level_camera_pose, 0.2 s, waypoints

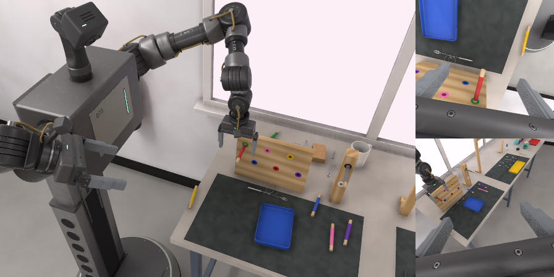R -192 570 539, 83 50 24, 34 -11 -94, 110. L 112 916 961, 1 100 -4, -94 2 35, 110. Base. Camera 1204, 0 67 74, 100 -1 0
R452642385583550524534489406110 L528729490501600496406502535110 B500500500

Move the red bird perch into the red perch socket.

L529731494501600502407500537110
